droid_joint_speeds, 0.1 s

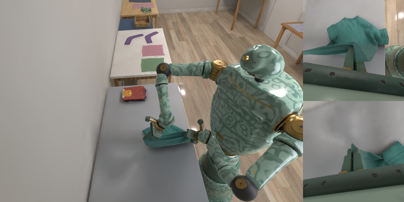R joints 94 36 -125 107 -162 76 -85, 519 -217 189, 57 -17 -81, -36 -93 -5, 3. L joints 69 14 -107 115 47 -49 4, 282 -128 185, 10 -69 -72, -75 42 -51, 3. Torso joints 446. Base. Camera 731 382 1135, -28 -66 -70, -91 42 -4

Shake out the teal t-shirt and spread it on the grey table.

[-0.33, -0.44, 0.09, -0.53, 0.02, -0.10, 0.09, 1.00, -0.06, 0.27, -0.15, -0.10, 0.01, 0.21, -0.15, 1.00, 0.000, 0.000, 0.000, 0.00]
